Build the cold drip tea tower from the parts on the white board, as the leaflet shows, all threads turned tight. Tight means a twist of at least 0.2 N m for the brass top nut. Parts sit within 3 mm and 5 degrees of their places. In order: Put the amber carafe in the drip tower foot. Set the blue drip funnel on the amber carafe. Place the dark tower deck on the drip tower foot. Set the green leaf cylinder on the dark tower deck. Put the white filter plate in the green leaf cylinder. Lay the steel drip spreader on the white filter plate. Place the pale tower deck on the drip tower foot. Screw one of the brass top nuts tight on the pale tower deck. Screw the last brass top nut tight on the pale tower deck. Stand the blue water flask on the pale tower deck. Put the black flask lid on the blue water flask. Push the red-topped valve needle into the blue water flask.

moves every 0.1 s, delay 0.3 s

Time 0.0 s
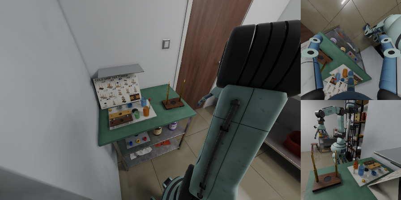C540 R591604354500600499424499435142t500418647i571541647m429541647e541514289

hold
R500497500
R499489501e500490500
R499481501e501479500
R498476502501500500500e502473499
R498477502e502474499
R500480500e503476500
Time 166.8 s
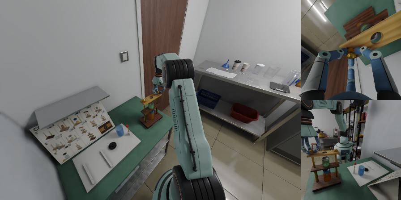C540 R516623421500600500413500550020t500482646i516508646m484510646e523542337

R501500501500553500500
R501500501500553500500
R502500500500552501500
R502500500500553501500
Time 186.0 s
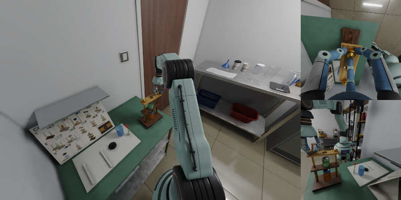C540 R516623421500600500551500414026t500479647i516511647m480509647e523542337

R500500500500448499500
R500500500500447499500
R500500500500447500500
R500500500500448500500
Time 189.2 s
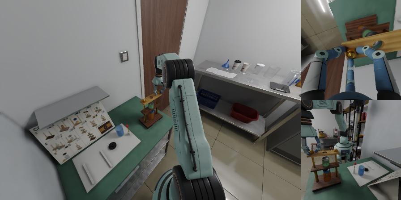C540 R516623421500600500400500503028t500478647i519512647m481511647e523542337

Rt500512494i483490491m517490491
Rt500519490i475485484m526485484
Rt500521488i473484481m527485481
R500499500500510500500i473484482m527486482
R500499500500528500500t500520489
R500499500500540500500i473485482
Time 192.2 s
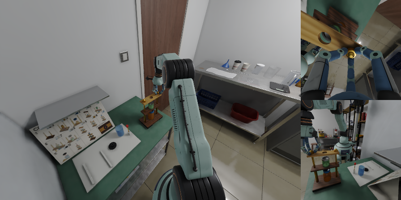C540 R516624421500600500582500557020t500482646i516509646m485509646e523542337

R501499501500540501500i471490482m523483483
R502499501500526500500
Rt501520489i469494483m521479483
hold
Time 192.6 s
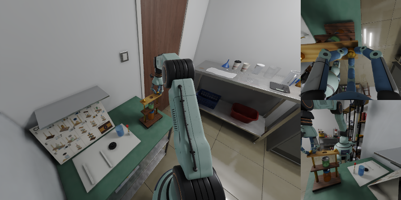C540 R515624420500600500600500499020t500483646i517507646m486511646e523542336

hold
R501499500500511500500t501520489i469496483m520478483
R501499500500519500500
R502499500500515500500
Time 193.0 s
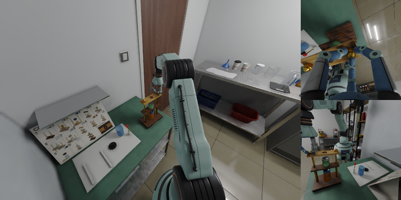C540 R515624421500600500599500483020t500482646i517506646m487512646e523542337

Rt501521489i468497483m520476483
hold
Rt501521489i467498483m519475483
Rt501516492i474495487m518483487
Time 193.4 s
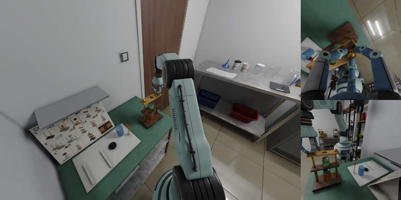C540 R515624421500600500594500466020t500482646i517506646m487512646e523542336

R502499500500498500500t500506498i491499497m505493497
R501499500500493500500t500499500i501500500m499500500
R501499500500477499500t500497500i503502500m497501500
R501500500500460499500t500496499i504503499m496502499
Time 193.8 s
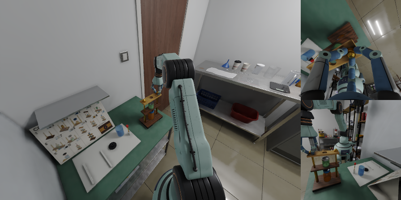C540 R515624421500600500594500466020t500482646i517506646m487512646e523542336

R501500500500453500500t500494499i505505499m493502499
R500500500500451500500t500494499i503504500m494501500
R500500500500451500500t500497500i501503501m496500501
R500500500500451500500i500502501
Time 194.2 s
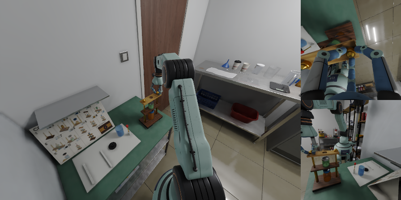C540 R516623421500600500600500508029t500477646i521508646m483513646e523542336

R500500500500452500500m499499500
R500500500500450500500
R500501500501451500500
R500501500501454500500
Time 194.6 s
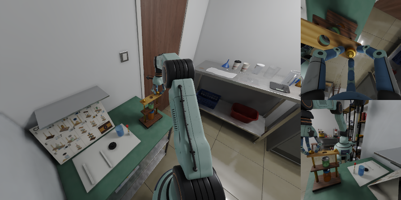C540 R516623421500600500568500573037t500473646i523513647m478514647e523542337

R500500500500471500500
hold
hold
hold
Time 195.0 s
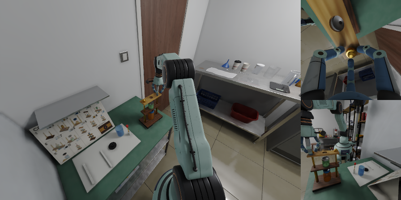C540 R516623421500600500506500600037t500473646i523513647m477513646e523542337

R499488499t500488501i511507500m489507501
R498475498501500500500t500484501i514508500m486508501
R493465494t500487500m488507500
R486461489
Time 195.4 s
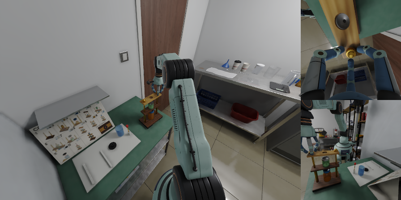C540 R516623421500600500503500600038t500473646i523513647m477513646e523541336

R475464482
R467474475
R461486471
R458496470499499500500
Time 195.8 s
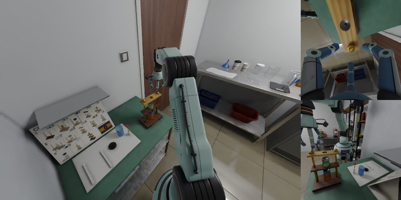C540 R511608417500600501503499600068t500458647i536521647m464521647e521535330

R458505470499497500500
R459512470499494500500
R462520472500490500500
R465526475500487501500
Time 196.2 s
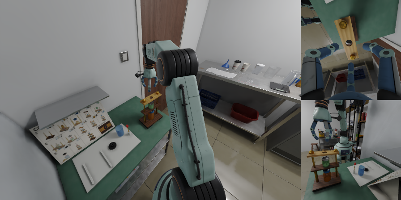C540 R494603405500600501502499600069t500458647i537521647m463521647e515529321

R466531476499484501500
R467533477499483500500
R467534477500484500500
R468533476500484501500
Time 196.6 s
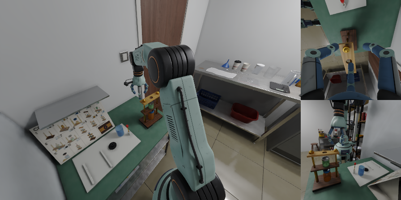C540 R477612393500600501485499599069t500458647i537521647m463521647e509527316

R468533476500483501500
R468533476500483500500
R467534476500483500500
R467533477500484501500
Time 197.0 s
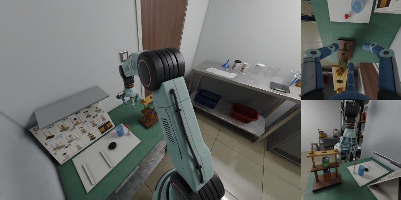C540 R463627383500600500461500592069t500458647i537521647m463521647e502529315

R469534477500484501500
R471534478500484500500
R476535482500487500500
R482532488500491501500
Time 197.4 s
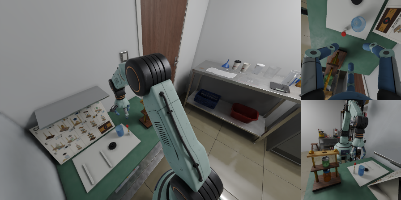C540 R448642373500600500439500579069t500458647i537521647m463521647e493534315

R490525493
R497515497500498500500
R499507499
R499504500
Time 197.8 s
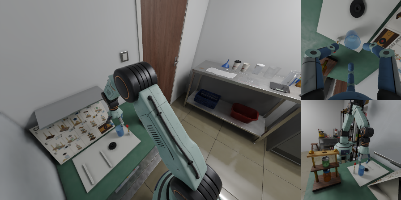C540 R439656366500600500426500567069t500458647i537521647m463521647e485540317

hold
R500501500
hold
hold
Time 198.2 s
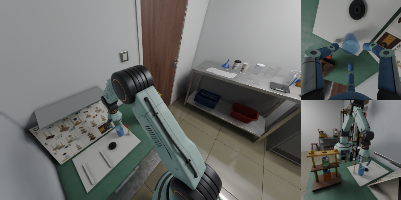C540 R438660366500600500425500566069t500458647i537521647m463521647e484541318

R501508499
R501517499
R500522500
R500522500
R500518500
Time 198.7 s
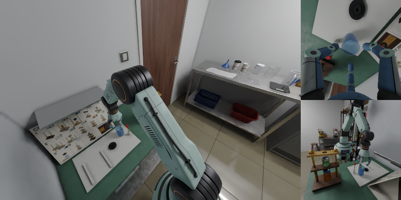C540 R438662366500600500425500566069t500458647i537521647m463521647e483543319

R500512500
R500506500
hold
R500501500
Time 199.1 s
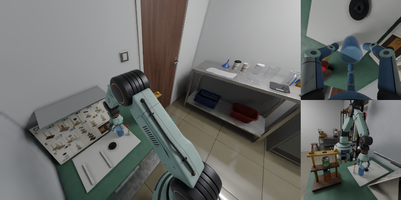C540 R438671366500600500425500566069t500458647i537521647m463521647e481547321

hold
hold
hold
Rt500505500i495498500m504497500
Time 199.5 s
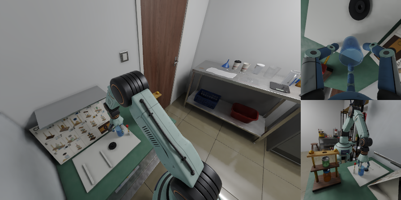C540 R438672366500600500425500566069t500458647i537521647m463521647e481548321

hold
Rt500505500i495497500m504497500
Rt500505500i495497500m505498500
Rt500505500i495497500m505498500
Rt500505500i499500500m505498500
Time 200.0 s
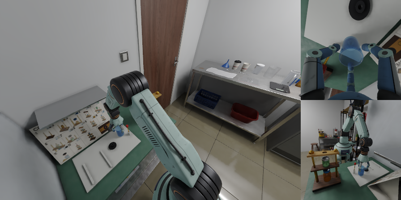C540 R438672366500600500425500566060t500462647i533519647m467519647e481548321

Rt500502499i497498499m502499499
Rt500506498i491494497m507495497
Rt500510497i485491495m512492496
Rt500512496i484491494m514491495
R500494500i485491495m514492496
R500483500t500511497i486491495
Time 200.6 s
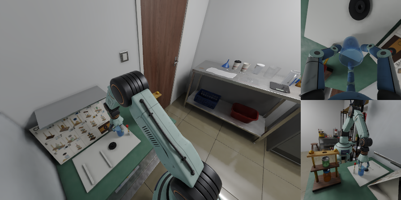C540 R438672366500600500425500566053t500466646i530518647m470517646e481548321

R500470499
R501459499m514493495
R502452501
R503449502499499500500
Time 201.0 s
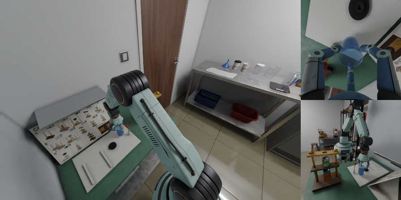C540 R438667366500600500425500566052t500466646i529518646m470517646e483544319

R506449505499496500500
R512451508500493500500
R518453512500490500500
R522457515500487500500
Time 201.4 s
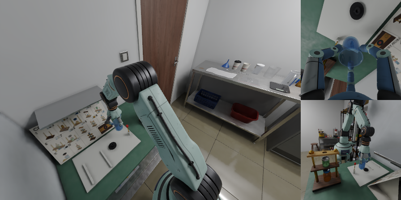C540 R439646366500600500424500565052t500466646i530517646m471517646e490534313

R526462518500485500500
R529466520500484499500
R530467521500483499500
R530469521500482500500
